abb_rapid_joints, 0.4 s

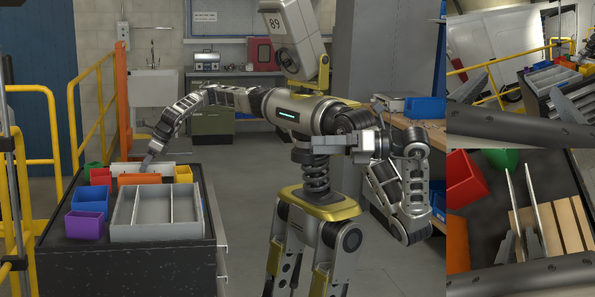R joints 74 85 -83 122 -125 72 71, 427 -408 45, 44 -23 -87, -46 -89 0, 20. L joints -7 38 70 128 118 -85 130, 301 361 286, 75 -66 -7, -63 -66 -41, 110. Torso joints 480. Base. Camera 1042 1211 586, -48 -83 -27, -86 50 0
T_ROB_R: MoveAbsJ [74.2,84.7,-83.5,121.8,-124.6,71.7,71.1], vmax, fine, tool0;
T_ROB_R: g_MoveTo 19.7;
T_ROB_L: MoveAbsJ [-7.4,37.6,69.5,127.7,118.0,-84.8,130.5], vmax, fine, tool0;
T_ROB_L: g_MoveTo 110.0;
Set_torso [479.9];
Set_base [0.0,0.0,0.0];

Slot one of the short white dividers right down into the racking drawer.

T_ROB_R: MoveAbsJ [74.3,84.7,-83.4,121.8,-124.6,71.8,71.1], vmax, fine, tool0;
T_ROB_R: g_MoveTo 0.0;
